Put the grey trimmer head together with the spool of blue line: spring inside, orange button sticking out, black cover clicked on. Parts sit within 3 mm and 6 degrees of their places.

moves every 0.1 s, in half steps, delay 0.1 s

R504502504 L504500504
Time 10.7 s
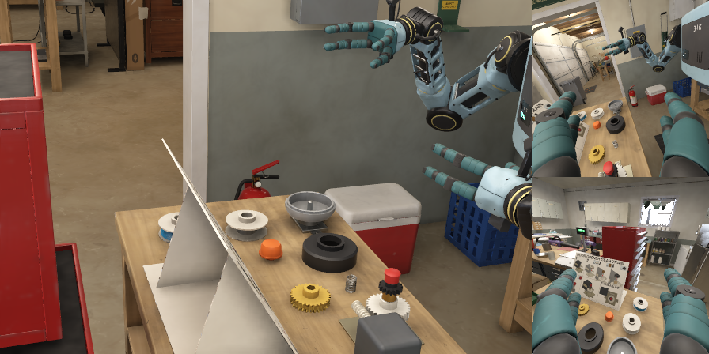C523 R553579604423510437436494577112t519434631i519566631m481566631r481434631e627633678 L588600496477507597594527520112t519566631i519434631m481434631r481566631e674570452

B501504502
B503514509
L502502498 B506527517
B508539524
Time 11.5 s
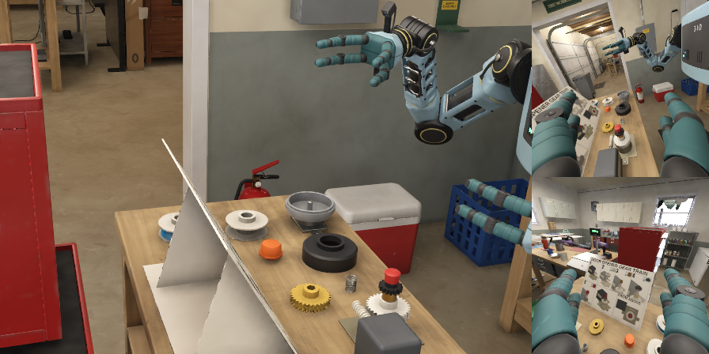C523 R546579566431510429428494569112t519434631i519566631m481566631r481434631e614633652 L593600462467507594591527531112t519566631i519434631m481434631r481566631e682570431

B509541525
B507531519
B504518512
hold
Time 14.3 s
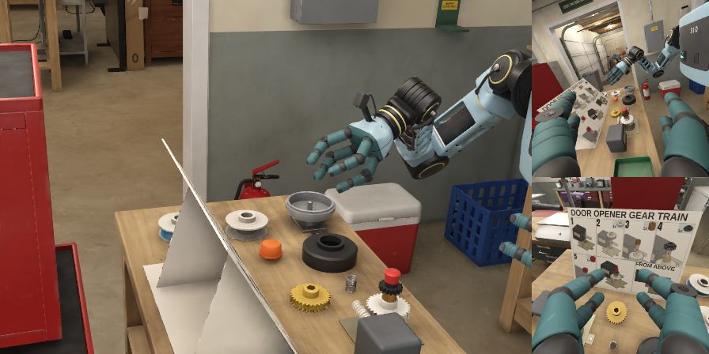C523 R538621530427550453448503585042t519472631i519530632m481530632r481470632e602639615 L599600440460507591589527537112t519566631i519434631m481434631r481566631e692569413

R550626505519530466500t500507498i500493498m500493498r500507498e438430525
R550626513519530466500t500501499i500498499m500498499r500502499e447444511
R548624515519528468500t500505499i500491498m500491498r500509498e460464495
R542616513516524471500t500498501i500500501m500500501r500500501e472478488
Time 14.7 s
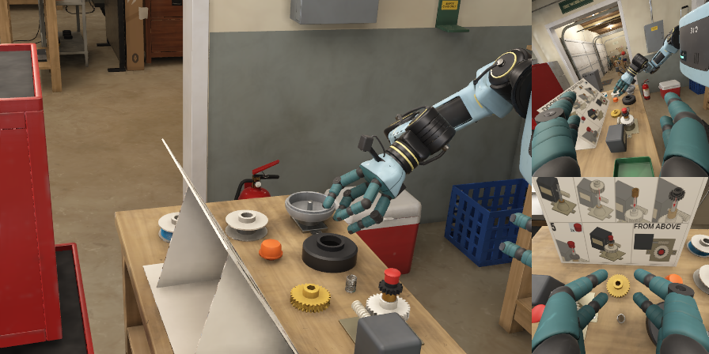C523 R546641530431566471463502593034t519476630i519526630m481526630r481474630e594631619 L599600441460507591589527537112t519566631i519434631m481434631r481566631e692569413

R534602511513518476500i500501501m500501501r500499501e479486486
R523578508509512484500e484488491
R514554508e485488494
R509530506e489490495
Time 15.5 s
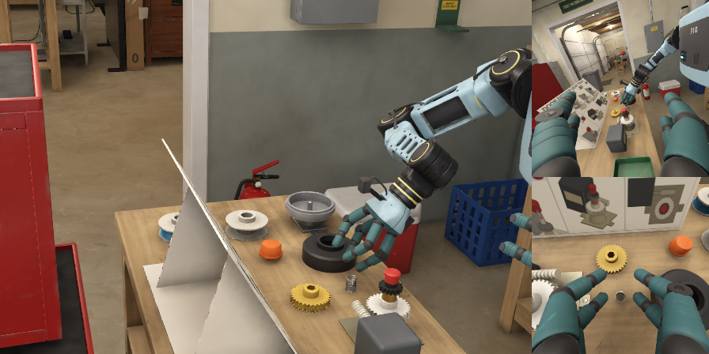C523 R551659532438576483473500596035t519474631i519526631m481526631r481474631e590627618 L599600441460507591589527537112t519566631i519434631m481434631r481566631e693569413

hold
hold
hold
R505502503
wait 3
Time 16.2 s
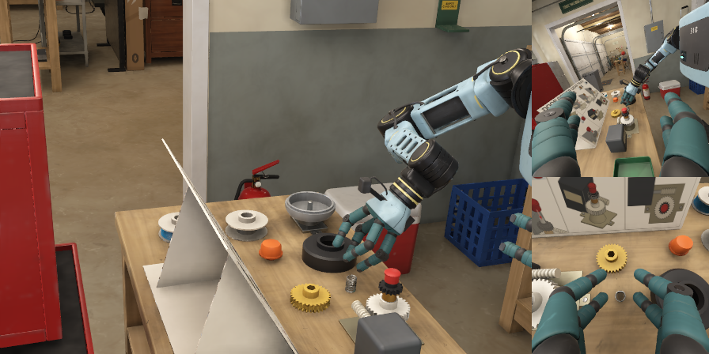C523 R552659532438577483473500596035t519474631i519526631m481526631r481474631e590627618 L599600440460507591589527537112t519566631i519434631m481434631r481566631e693569413

hold
R501510502e493492496
R501518502e488486497
R500532500e482478499
R498544499e476470498
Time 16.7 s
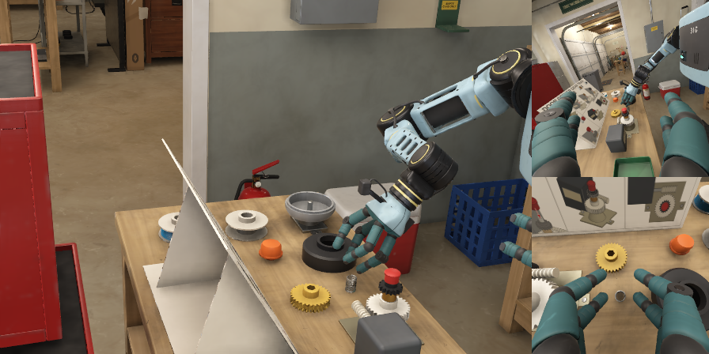C523 R551660532438577483473500596035t519474631i519526631m481526631r481474631e590626618 L599600440460507591589527537112t519566631i519434631m481434631r481566631e692569413

R498548501e474466497
R498546501e474468495
R499536504e479472494
R501526504e483480493
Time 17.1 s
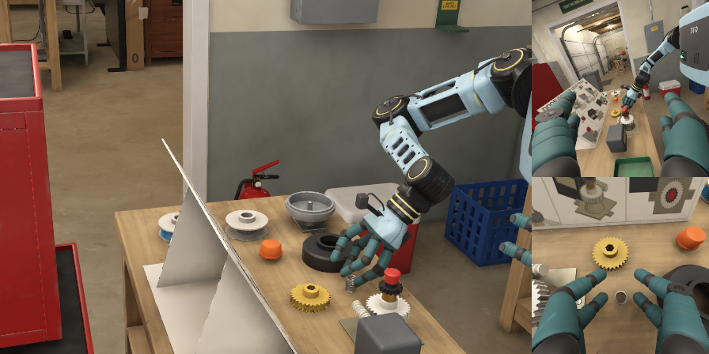C523 R551667531438576483473500596035t519474631i519526631m481526631r481474631e587622618 L599600440460507591589527537112t519566631i519434631m481434631r481566631e692569413

Re487486494
hold
hold
Rt500506500i500494500m500494500r500506500
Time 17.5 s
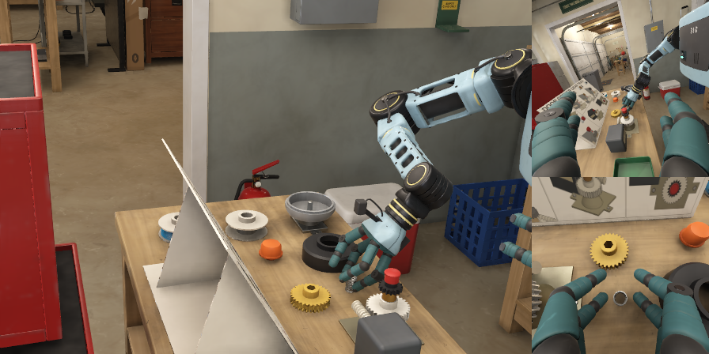C523 R551669532438576483473500596035t519474631i519526631m481526631r481474631e585619618 L599600440460507591589527537112t519566631i519434631m481434631r481566631e693569413

Rt500502499i500497499m500497499r500503499
Rt500505499i500491498m500491498r500509498
Rt500505500i500495500m500495500r500505500
Rt500504501
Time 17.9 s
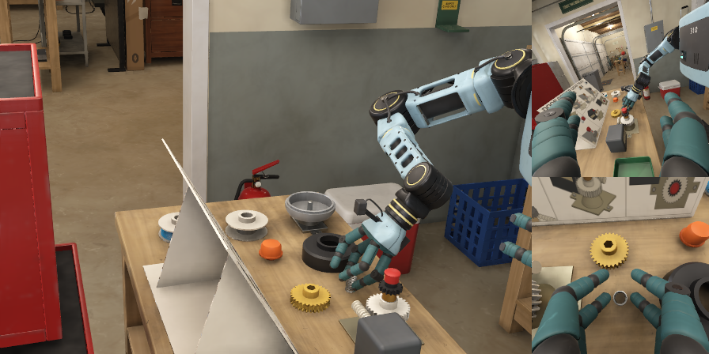C523 R551669532438577483473500596025t519479630i519520630m481520630r481480630e585619618 L599600440460507591589527537112t519566631i519434631m481434631r481566631e693569413

Rt500503501i500497501m500497501r500503501
Rt500501500i500499500m500499500r500501500
Rt500504498i500494498m500494498r500506498
Rt500507497i500490496m500489496r500511496
Rt500508497i500487495m500487495r500513495
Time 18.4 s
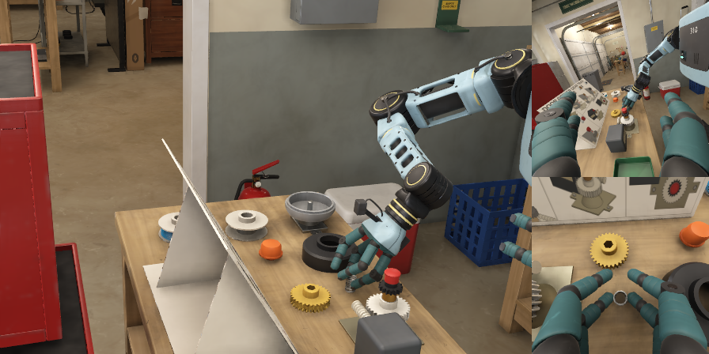C523 R551669532438577483473500596017t519483631i519516631m481517631r481483631e585619618 L599600440460507591589527537112t519566631i519434631m481434631r481566631e693569413

Ri500491497
hold
Rt500501500
hold
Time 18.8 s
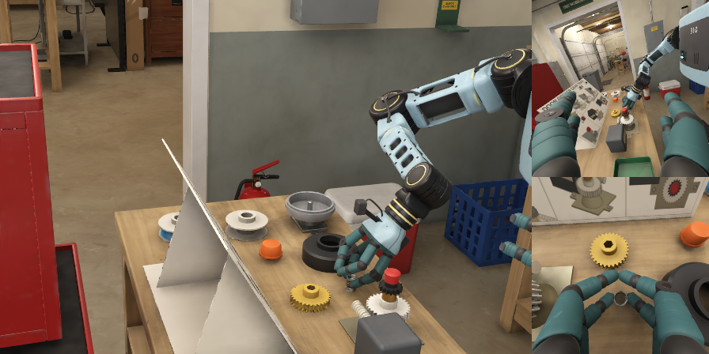C523 R551669532438577483473500596000t519491628i519505627m481516630r481484630e585619618 L599600440460507591589527537112t519566631i519434631m481434631r481566631e693569413

hold
R503494503
R503482503
R499458510500502500500
R494440521
R485428540500506500500
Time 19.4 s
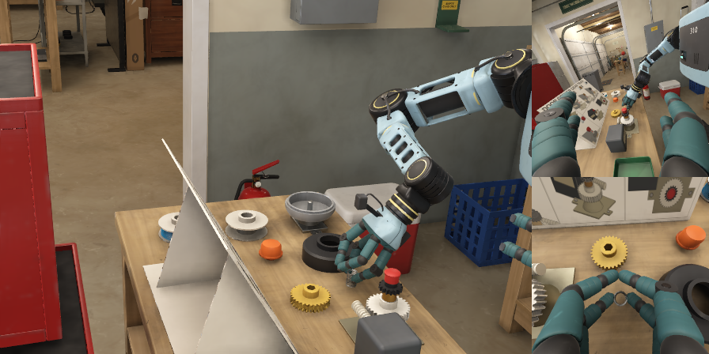C523 R551666532438577483473500596000t519491628i519505627m481516630r481484630e585618619 L599600440460507591589527537112t519566631i519434631m481434631r481566631e693569413

R480430561500510500500
R471438585500512500500
R467450607500514500500
R463460625500516500500
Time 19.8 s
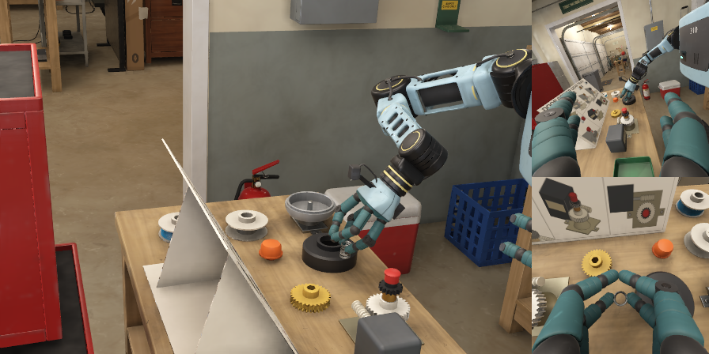C523 R547655542438577486478500597000t519491628i519505627m481516630r481484630e586612625 L599600440460507591589527537112t519566631i519434631m481434631r481566631e693569413

R460468634500516500500
R461472639500516500500
R462474643499516502500
R468474645499516502500
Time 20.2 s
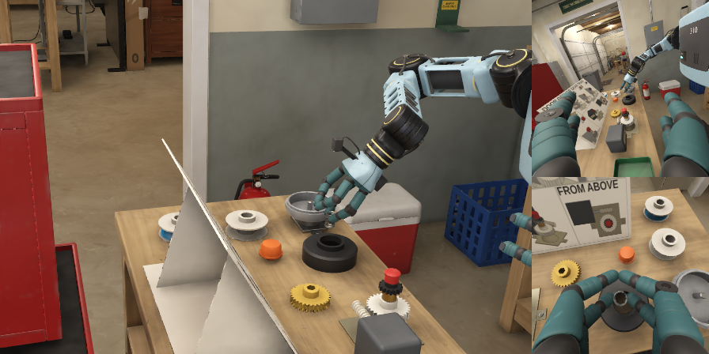C523 R540650562437577491486500599000t519491628i519505627m481516630r481484630e596603640 L599600441460507591589527537112t519566631i519434631m481434631r481566631e693569413

R475476647502516501500
R481480640502516501500
R488490629500516500500
R491508610499514502500
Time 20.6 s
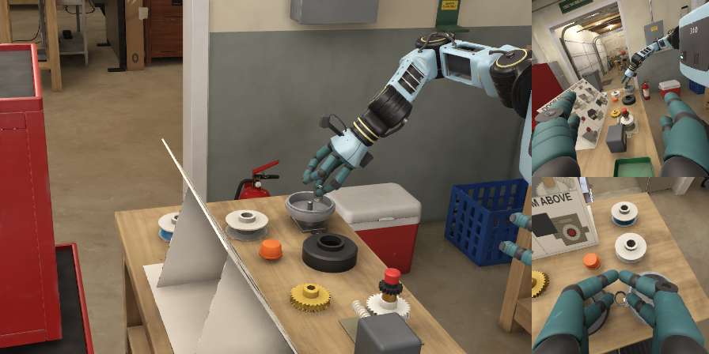C523 R536646584436577496494500600000t519491628i519505627m481516630r481484630e612592651 L599600441460507591589527537112t519566631i519434631m481434631r481566631e692569413

R493524589500510500500
R496532563500508500500
R498530537
R501522519
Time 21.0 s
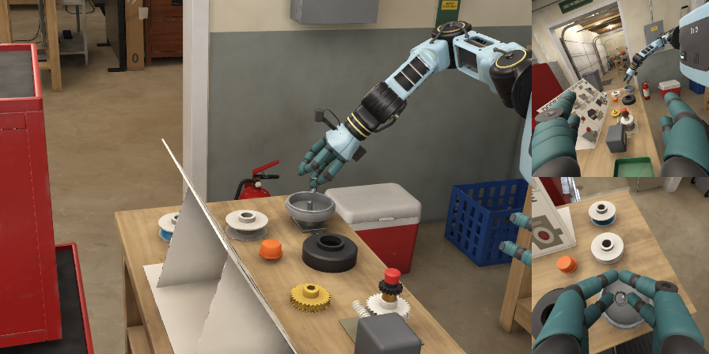C523 R534649598436577499500501600000t519491628i519505627m481516630r481484630e621586655 L599600441460507591589527537112t519566631i519434631m481434631r481566631e692569413

hold
hold
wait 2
R501504502
R501506502
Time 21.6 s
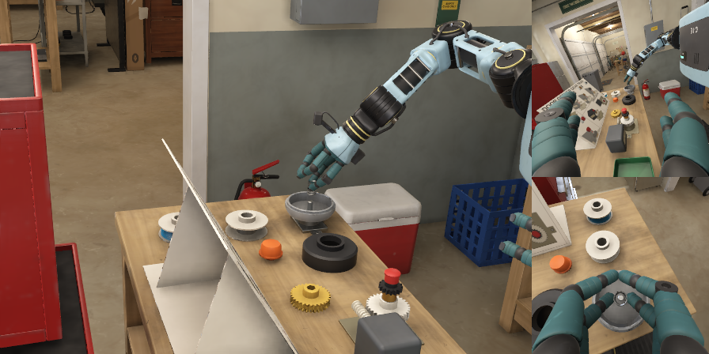C523 R534651599436577500500500600000t519491628i519505627m481516630r481484630e622586655 L599600441460507591589527537112t519566631i519434631m481434631r481566631e692569413

R501514502
R501520502
R501528502
R501532502
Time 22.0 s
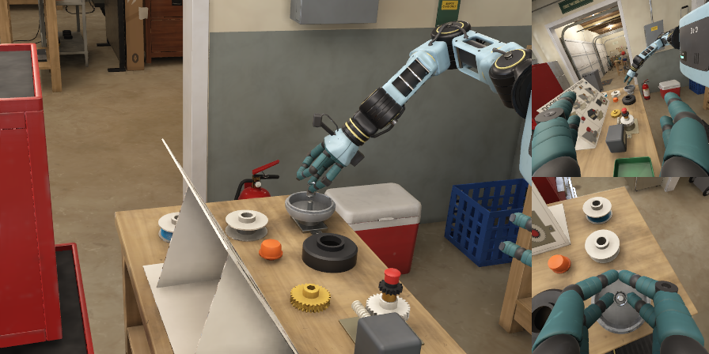C523 R534652599436577500500500600000t519491628i519505627m481516630r481484630e621587655 L599600441460507591589527537112t519566631i519434631m481434631r481566631e692569413

R503536503
R503536503
R503530503
R503524503
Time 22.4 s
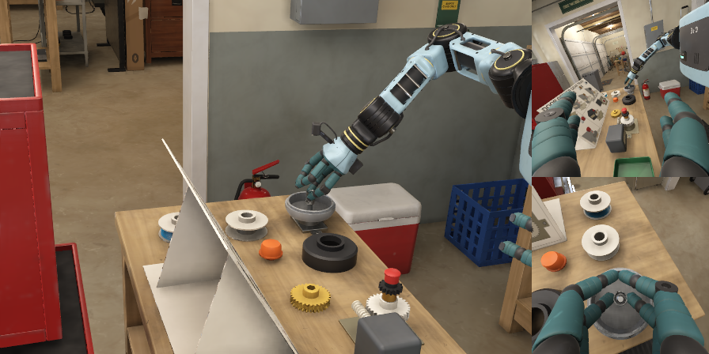C523 R534657599436577500500500600000t519491628i519505627m481516630r481484630e620588654 L598600441460507591589527537112t519566631i519434631m481434631r481566631e692569413

Rt500495501i500506502m500495498r500505498
R504508501t500484503i500518504m500508501r500492501
Rt500478503i500526504m500516501r500484501
Rt500482502i500523503m500517501r500482501
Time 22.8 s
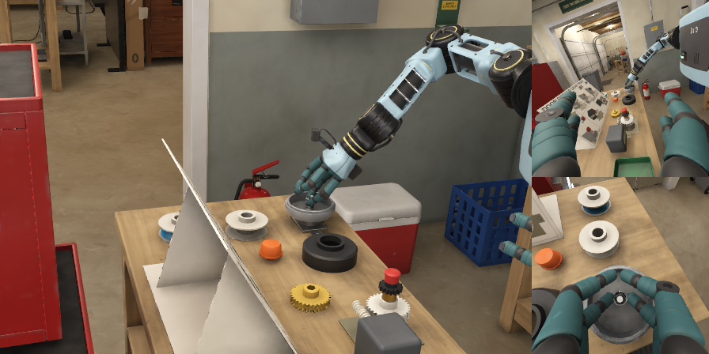C523 R534660599436577500500500600009t519485629i519510628m481517630r481483630e619589654 L598600441460507591589527537112t519566631i519434631m481434631r481566631e692569413

Rr500487500
Rt500496500i500507500m500506500r500494500
hold
hold
